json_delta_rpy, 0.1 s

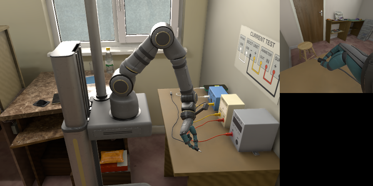R 336 -206 62, 36 -57 -74, -83 -55 2, 0, tips 13 31 103, 13 49 104, 6 37 53. Base. Camera 78 -905 693, 5 88 -47, 100 -7 -3

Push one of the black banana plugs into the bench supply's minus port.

{"arm": {"position": {"x": 11.3, "y": 3.1, "z": 0.4}, "rotation": {"roll": 0.0, "pitch": 0.0, "yaw": 3.9}}}
